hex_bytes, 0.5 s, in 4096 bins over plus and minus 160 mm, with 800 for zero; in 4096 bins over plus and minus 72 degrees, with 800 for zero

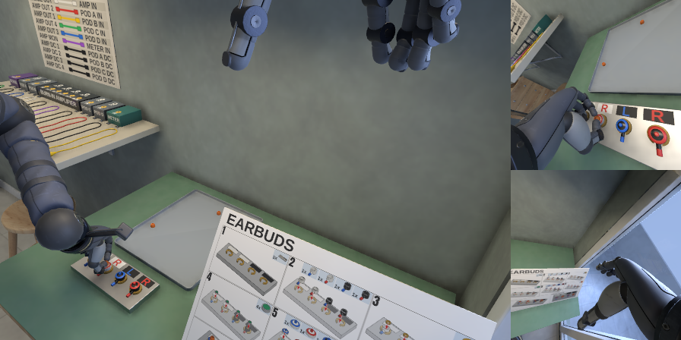R 46 36 233, 0 100 0, 93 0 37, 96, tips 15 -12 123, 21 106 124, 4 106 125, -13 107 122, -28 104 102. L -316 588 557, 1 100 0, 11 0 -99, 1, tips 17 -35 105, 19 -57 108, 7 -45 63, -10 -42 57, -22 -42 52. Base. Camera 618, 3 49 87, 100 -6 0

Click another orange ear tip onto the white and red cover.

8008008008008008000008008008008008008008008008008008008008008008007F57FC7B0800800800FFF800800800800800800800800800800800800800800800800800800
